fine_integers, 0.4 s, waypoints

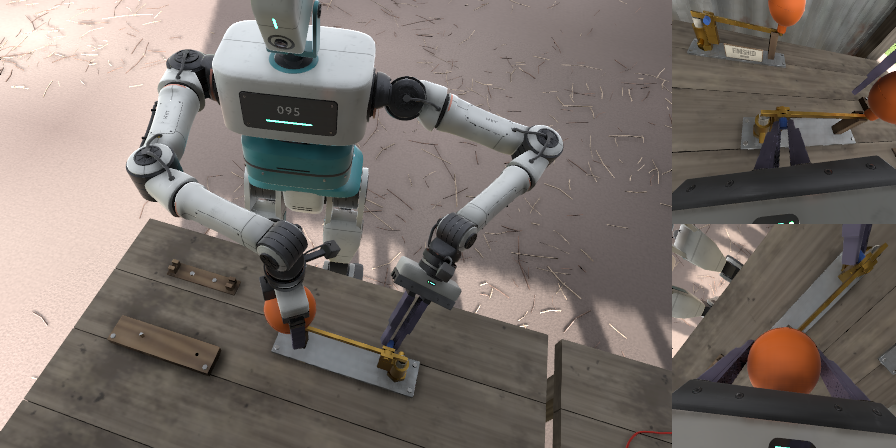R 503 59 137, 0 0 -100, 91 41 0, 109. L 512 266 99, 63 -37 -68, -17 -92 34, 13. Base. Camera 862 163 972, -58 -4 -81, -12 99 4
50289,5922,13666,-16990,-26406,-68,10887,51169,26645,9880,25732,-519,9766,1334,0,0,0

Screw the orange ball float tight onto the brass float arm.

50241,5975,13632,-21973,-22380,48,9488,51284,26730,9890,25725,-511,9784,0,-58,-6,0
